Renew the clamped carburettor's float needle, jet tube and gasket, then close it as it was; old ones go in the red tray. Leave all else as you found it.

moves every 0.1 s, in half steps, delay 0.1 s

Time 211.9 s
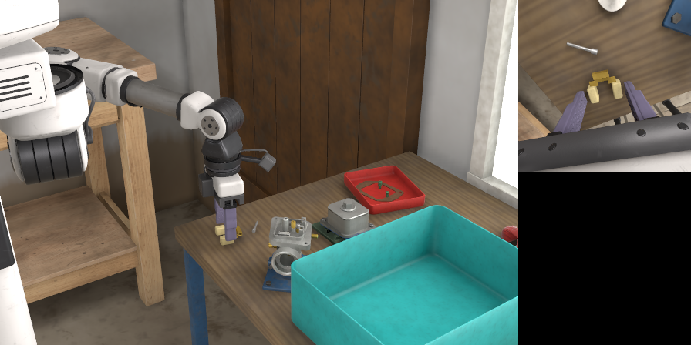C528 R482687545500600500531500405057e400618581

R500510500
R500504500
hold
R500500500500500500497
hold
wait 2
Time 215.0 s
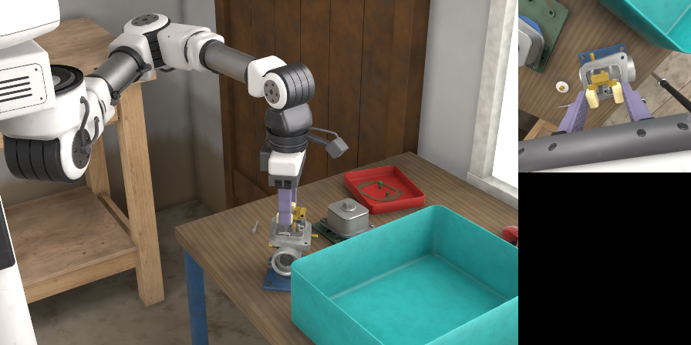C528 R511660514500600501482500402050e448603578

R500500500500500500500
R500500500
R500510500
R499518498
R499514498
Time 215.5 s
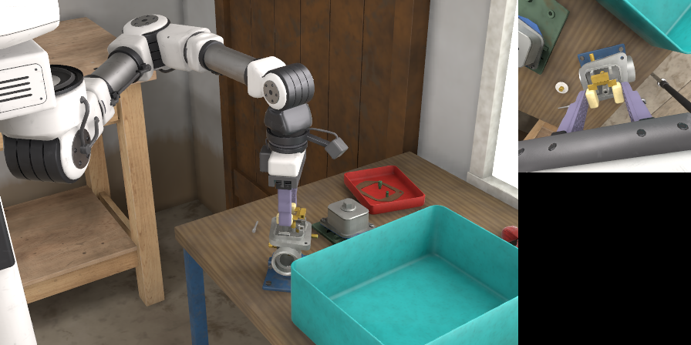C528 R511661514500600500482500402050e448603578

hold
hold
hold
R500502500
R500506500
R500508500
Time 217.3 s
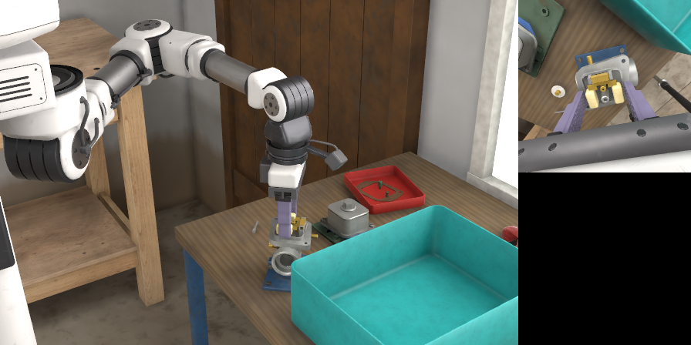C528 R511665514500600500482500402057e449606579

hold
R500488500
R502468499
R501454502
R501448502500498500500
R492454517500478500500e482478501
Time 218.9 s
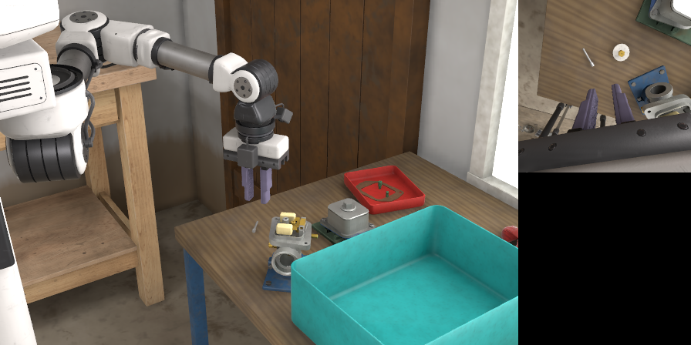C528 R497670543500600500593500463015e417603583

R493570514502480499500
R497542505502492499500
R498518501500498500500
hold
hold
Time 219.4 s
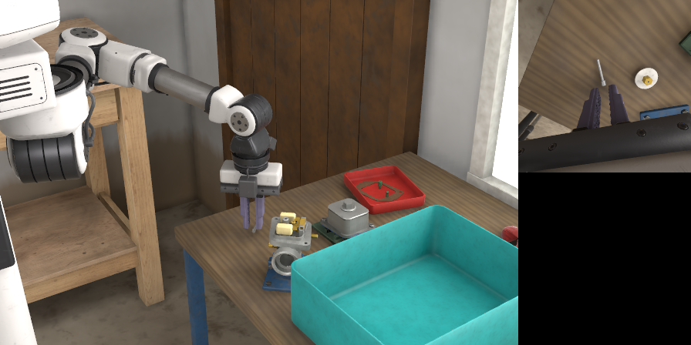C528 R495686547500600500599500483014e414610583

hold
R499510498
R499520498
R500522500500502500500
R500518500
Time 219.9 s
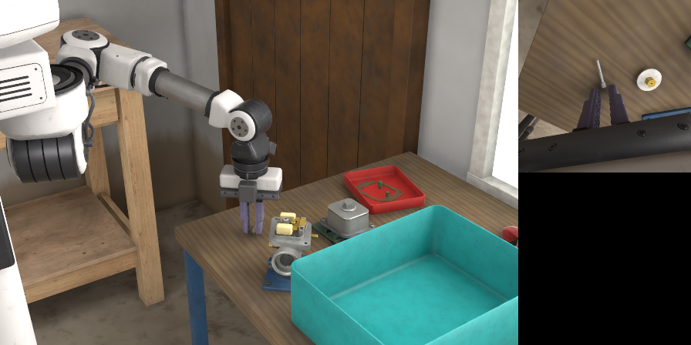C528 R495689547500600500598500482014e415611583

R500510500
hold
R500502500500500500494
hold
hold
hold
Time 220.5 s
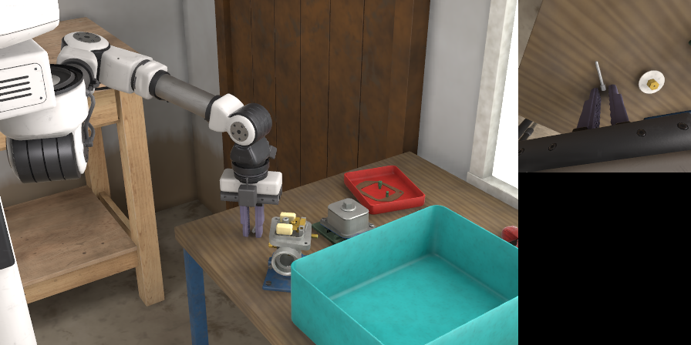C528 R495691547501600500598499482008e415612584

R500502500500500500497
hold
hold
hold
R502476499
R503448495
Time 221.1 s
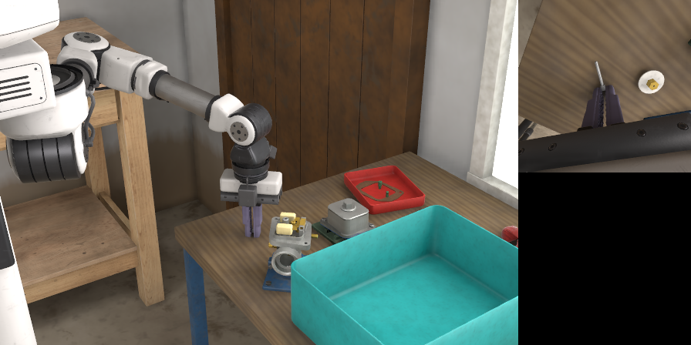C528 R495690546501600500598499482006e415612584

R506418482
R512400468
R520400449502500501500e542450493
R525408431e558456493
R530420416502500499500
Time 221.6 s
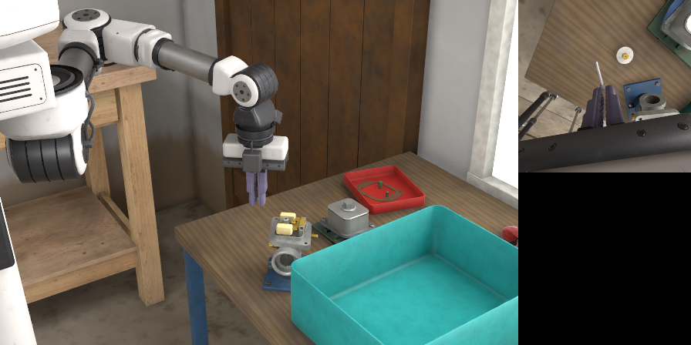C528 R498667538501600501598500482006e419601583

R534432408502500499500
R536448402502502499500
R539460397502502499500
R540478392504500499500
R539496395504500499500
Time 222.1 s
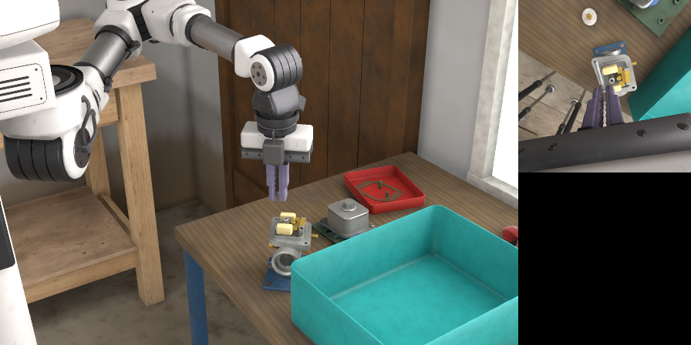C528 R508651511501600503598500481006e443589577

R530530416
R520558443e566524475
R509564473
R502552493
R498530501
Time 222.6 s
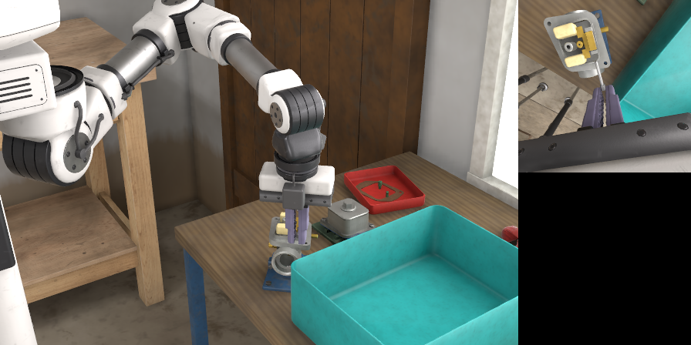C528 R514662495501600505598500481006e465589567

hold
hold
hold
R502500508
R503500512
R503500510
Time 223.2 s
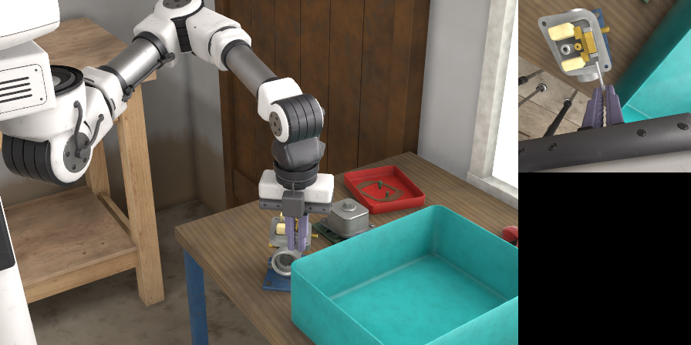C528 R514665496501600504598499481006e465591568

hold
R500500500
hold
R500500500
R501500504
R502500508
R501500510
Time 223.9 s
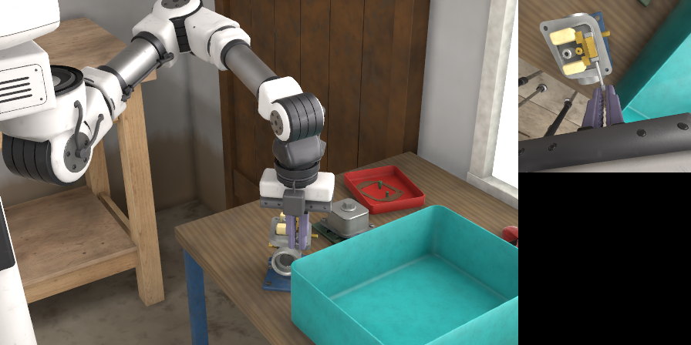C528 R515665497501600504598499481006e464591568

R501500512
R503500512
R503500510
R503500510
R501500512
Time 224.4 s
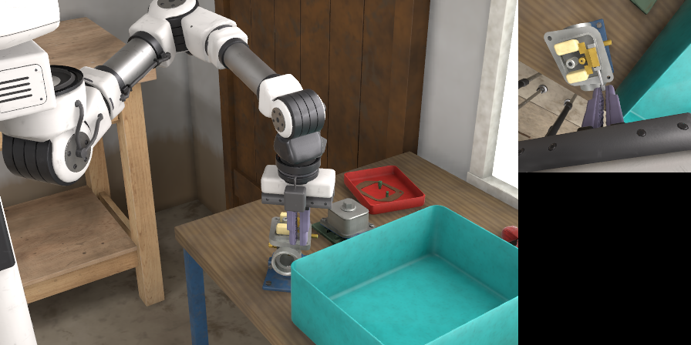C528 R515665500501600504598500481006e462591569

R501500512
R503500510
R503500510
R503500512
R503500512
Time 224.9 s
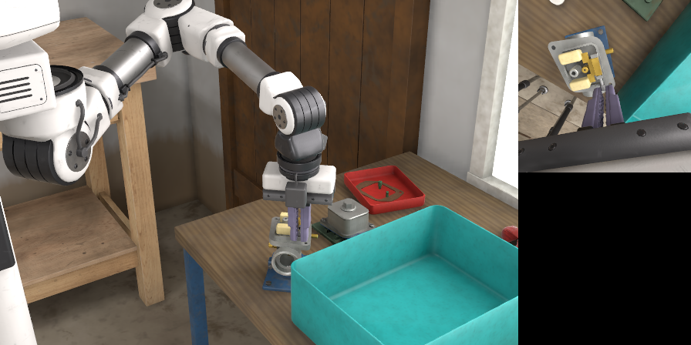C528 R516665503501600504598500481006e460591570

R503500510
R502500506
hold
hold
R502500499500500500510
R504500499500500500506
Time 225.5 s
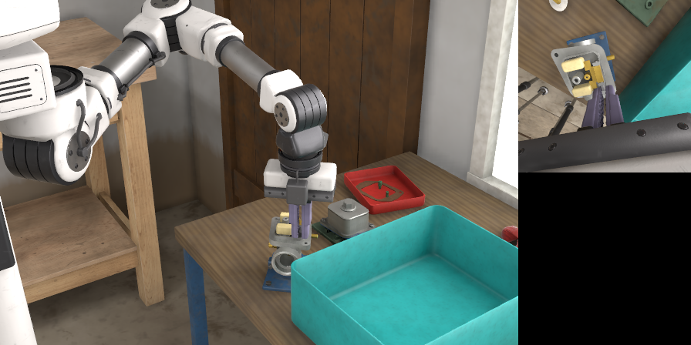C528 R516665505501600505598500481006e459592571

R506500498
hold
hold
hold
hold
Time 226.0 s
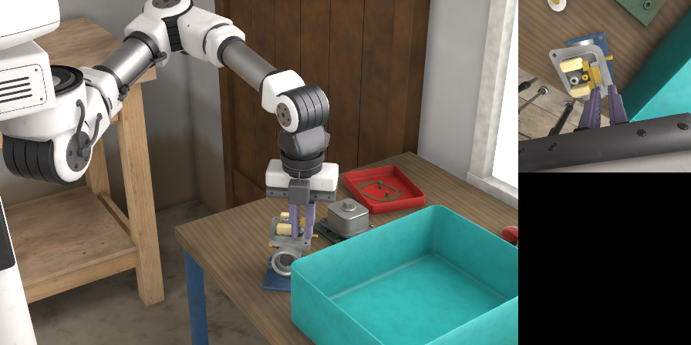C528 R517665504501600505598500481012e460592571

hold
hold
R500480500
R501458502
R499448513
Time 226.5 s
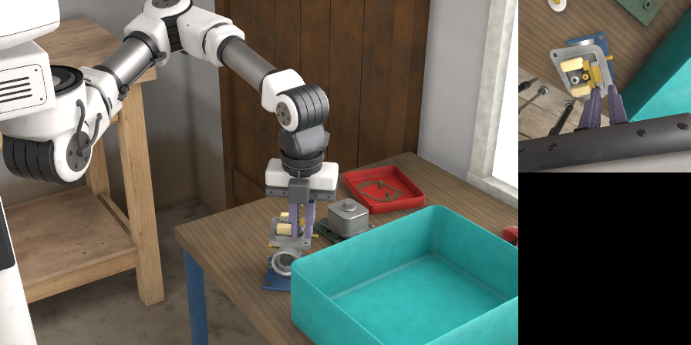C528 R517663504501600504598500481012e459591571

R495452530
R490476563498500501500
R487502592496500501529e427524536
R487526601496500501500
R486542597496500501500
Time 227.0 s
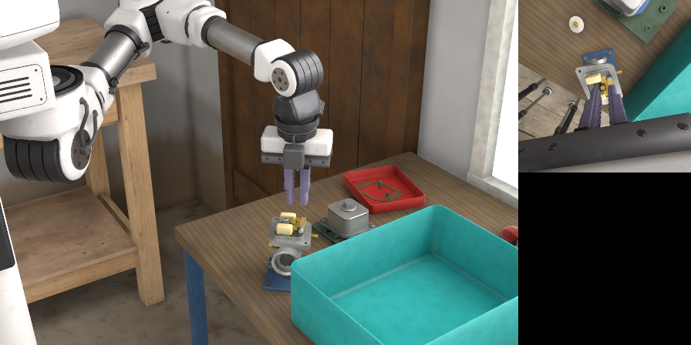C528 R515655518501600503598499481012e447589575

R488558590
R488568582498500501500
R491580567
R492586550
R495576528500500500500
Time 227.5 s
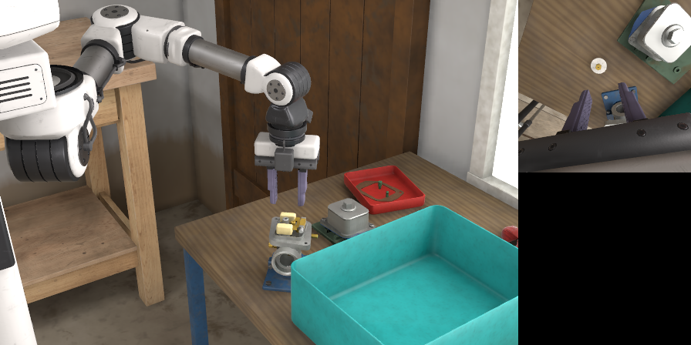C528 R512671541500600500598500481041e432600582

R497556513
R499530502
hold
hold
hold
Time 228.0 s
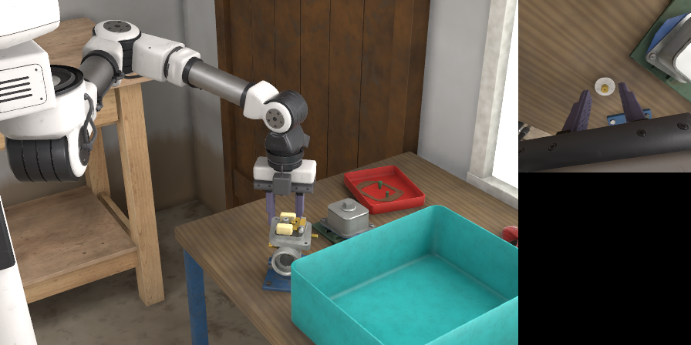C528 R511684545500600500598500481041e431607583

R501512502
R501524504498498499500
R501528502
R500524500500500500500
R500512500
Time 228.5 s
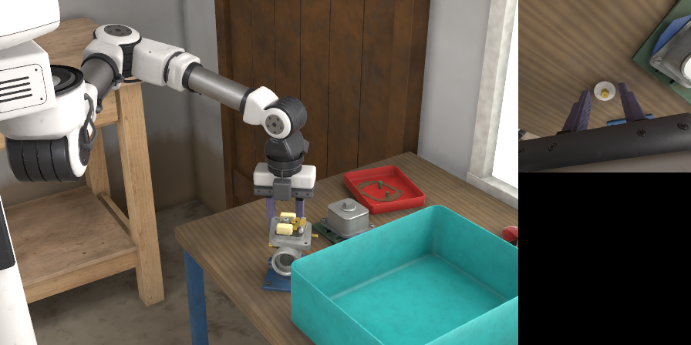C528 R511688545501600499598499482041e431609583

R500504500
hold
R500500500500500500497
hold
hold
hold
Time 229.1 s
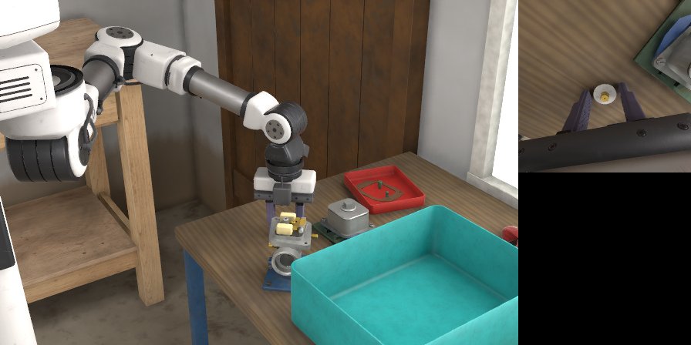C528 R511690545501600499598499482041e431610583

R500500500500500500497
hold
R500500500500500500497
hold
R500500500500500500497
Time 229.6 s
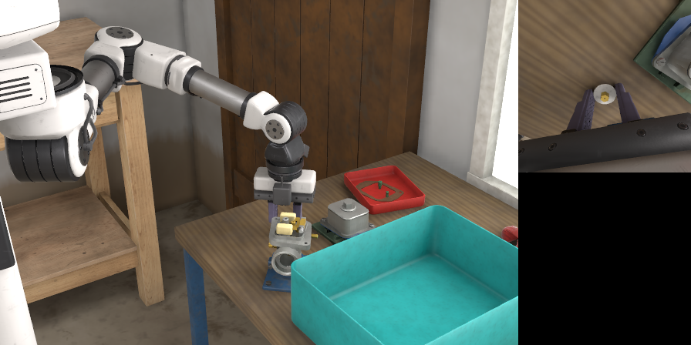C528 R511690545501600500598499482032e431610583

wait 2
R499472498
R500442494e492480500
R500418485e495466497
R500408475
R500406461
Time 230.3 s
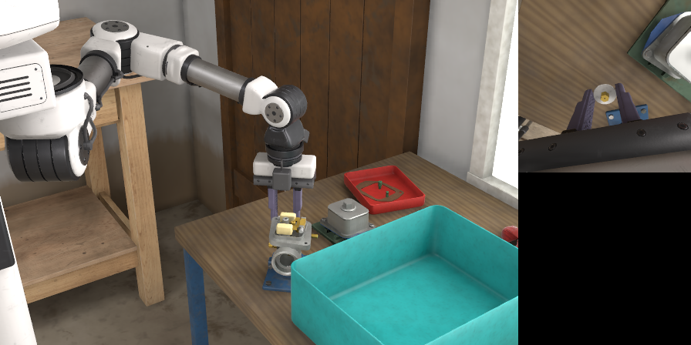C528 R511679544501600500598499482032e430605583

R500410446
R499420432
R498432422
R498456412
R498482412
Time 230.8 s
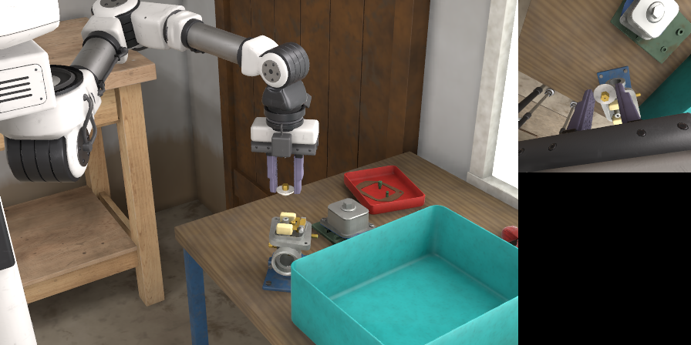C528 R511655528501600500598499481032e436592579

R498514438
R498534469
R499526490
hold
hold
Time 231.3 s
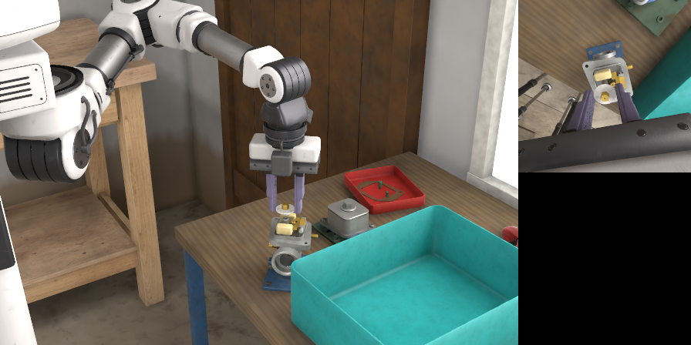C528 R510658514501600500598499481032e445590576

R500510500
R501518502
hold
R500504500
hold
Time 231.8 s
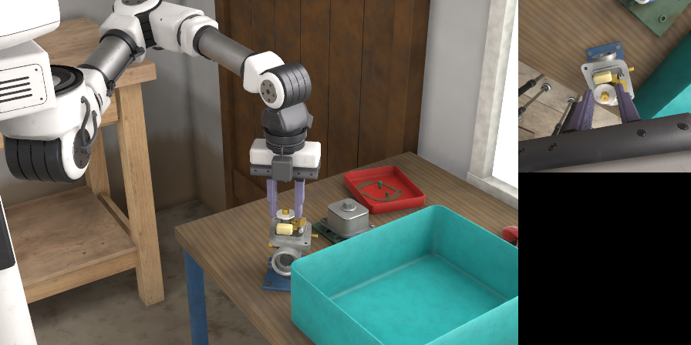C528 R510660514501600499598499481032e445591577

hold
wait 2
R500504500
R500506500
R500506500
R500506500
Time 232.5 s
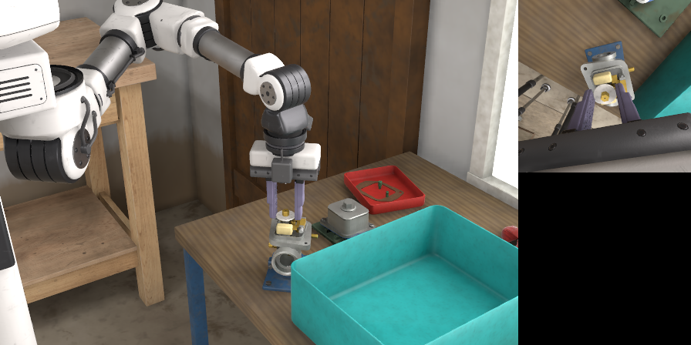C528 R510661514501600499598499481032e446592577

R500506500
R500504500
R500506500
hold
R500500500
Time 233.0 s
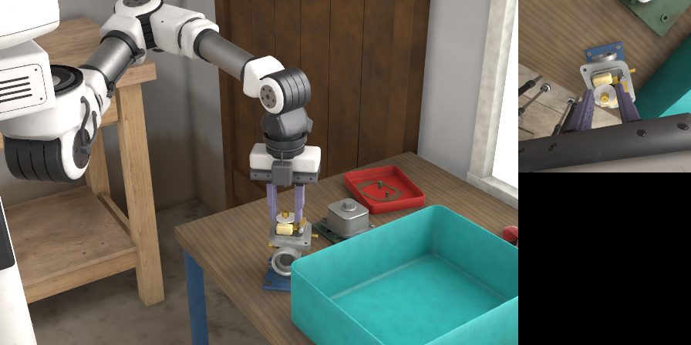C528 R510662514501600499598499481032e446592577

hold
hold
hold
hold
hold
R500500500500500500510
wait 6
R499492498
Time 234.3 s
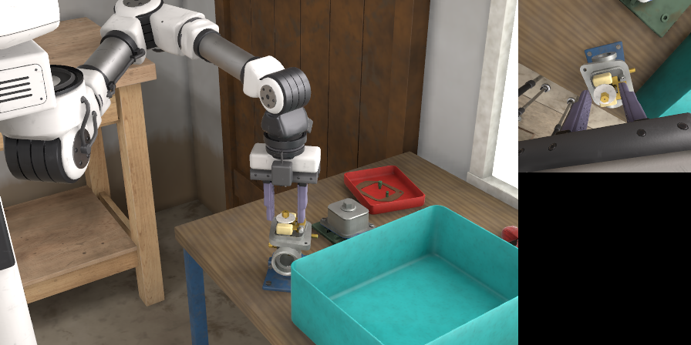C528 R510662514501600499598499481042e446592577

R499482498500500500475
R499486498
hold
R500500500
hold
hold
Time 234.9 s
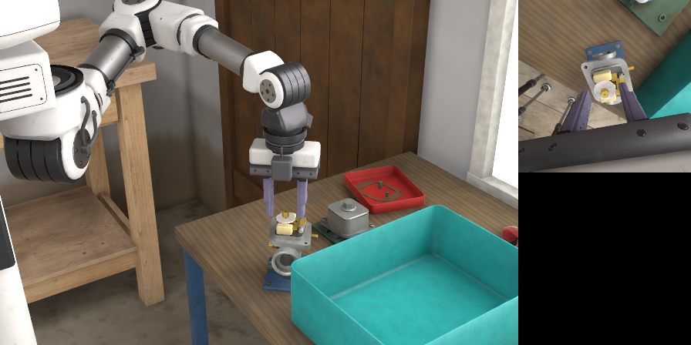C528 R510660514501600499598499481042e446591577

hold
hold
R500500500500496500500
R500500500500470500500
R500500500501438502500
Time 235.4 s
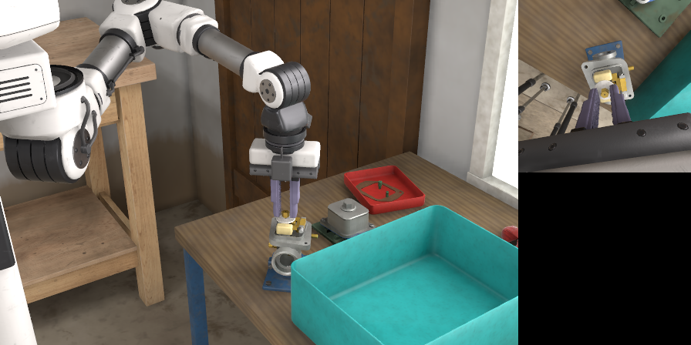C528 R510660514501600499599499485017e445591577

R500500500502420501500
R500500500502422499500
R500500500500450500500
R500500500500480500500
hold
